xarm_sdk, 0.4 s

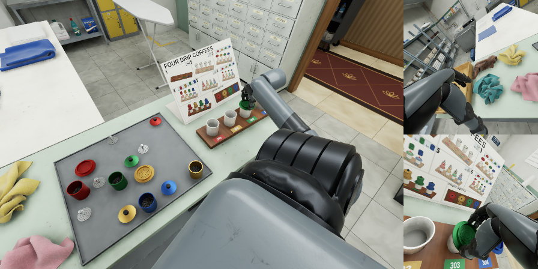R 333 -718 99, 2 -1 -100, 74 -68 2, 53, tips 17 12 124, 27 82 124, 6 81 124, -14 42 56. L 429 466 364, 0 0 -100, -98 -19 0, 96, tips 17 13 122, 29 -106 123, 6 -107 125, -18 -107 121. Base. Head -52 50. Camera 97 -60 659, 39 -50 -77, -79 -62 0
right.set_servo_cartesian([332.7, -718.1, 99.1, 178.7, -0.4, 47.4])
right.set_gripper_position(472)
right.move_thumb(16.8, 11.6, 123.7)
right.move_index(26.7, 81.6, 124.4)
right.move_middle(5.6, 81.2, 124.1)
right.move_ring(-13.5, 42.2, 56.2)
left.set_servo_cartesian([429.3, 465.8, 363.7, 179.7, -0.2, -79.3])
left.set_gripper_position(850)
left.move_thumb(16.9, 12.7, 121.9)
left.move_index(29.1, -106.0, 123.5)
left.move_middle(5.6, -106.9, 124.6)
left.move_ring(-18.0, -107.0, 121.0)
base.move(0.0, 0.0, 0.0)
head.move(-51.9, 50.5)

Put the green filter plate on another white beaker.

right.set_servo_cartesian([332.8, -718.0, 99.8, 178.7, -0.4, 47.4])
right.set_gripper_position(481)
right.move_thumb(16.8, 10.6, 123.7)
right.move_index(26.7, 82.7, 124.4)
right.move_middle(5.6, 82.2, 124.2)
right.move_ring(-13.4, 42.2, 56.2)
left.set_servo_cartesian([429.3, 465.6, 363.7, 179.7, -0.2, -79.3])
